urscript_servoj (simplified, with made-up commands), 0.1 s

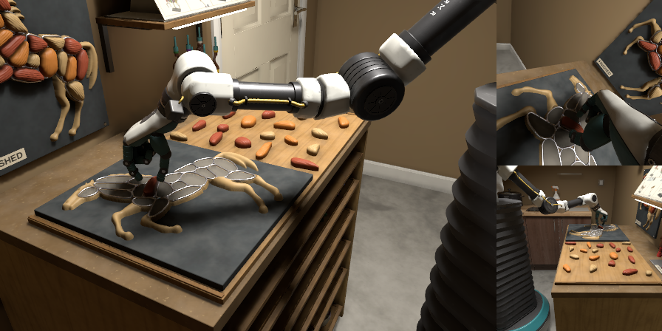R joints 34 17 63 2 -63 20, 605 -424 70, 0 0 -100, 90 -44 0, 15, tips 15 26 124, 15 69 125, 7 43 74, -10 40 66, -21 39 59. Torso joints 443. Base. Camera 684 309 471, -32 -82 -47, -93 37 -1
servoj([0.5969, 0.3025, 1.0961, 0.0389, -1.0942, 0.3498])
rq_move(215)
set_thumb([0.015, 0.026, 0.124])
set_index([0.015, 0.069, 0.125])
set_middle([0.007, 0.043, 0.074])
set_ring([-0.010, 0.040, 0.066])
set_little([-0.021, 0.039, 0.059])
set_torso([0.443])
set_base([0.000, 0.000, 0.0000])

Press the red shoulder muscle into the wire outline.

servoj([0.6570, 0.2859, 1.0031, 0.0202, -1.0589, 0.3406])
rq_move(214)
set_middle([0.006, 0.043, 0.074])
set_ring([-0.010, 0.040, 0.065])
set_little([-0.021, 0.039, 0.060])
